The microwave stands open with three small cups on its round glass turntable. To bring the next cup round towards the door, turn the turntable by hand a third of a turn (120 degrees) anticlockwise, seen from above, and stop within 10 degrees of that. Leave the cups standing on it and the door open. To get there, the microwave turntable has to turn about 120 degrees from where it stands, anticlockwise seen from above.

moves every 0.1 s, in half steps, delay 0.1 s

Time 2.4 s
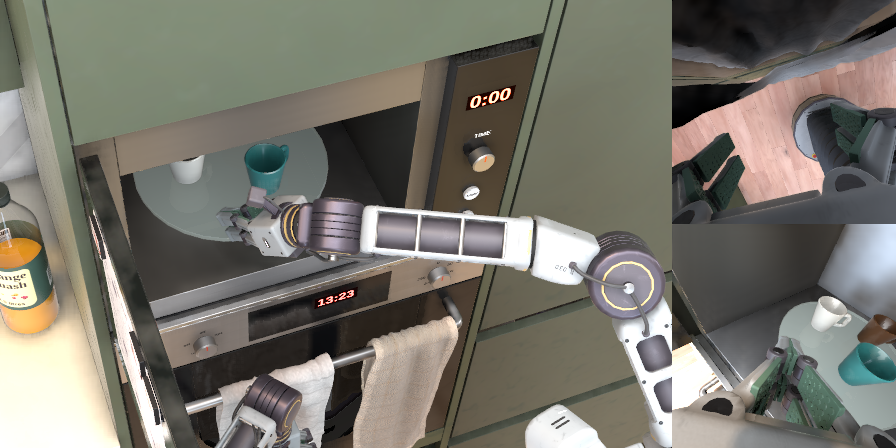C552 R472844515433559546556500583000e612811473 L490957470501600500592500538112e448909379

hold
hold
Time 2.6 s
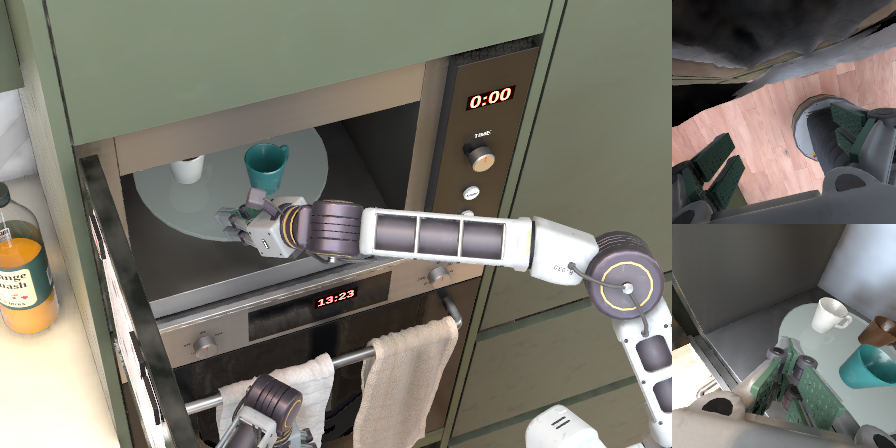C552 R472845515432558546556500583000e611811473 L491957470500600500592500538112e448909379

hold
hold
R506496499
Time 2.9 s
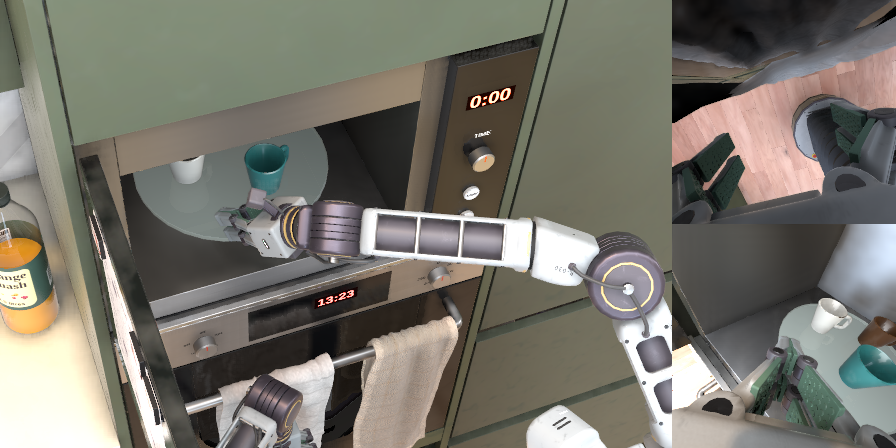C552 R472845515432557546556500583000e611811473 L491957470500600500592500538112e448909379

R508494499
hold
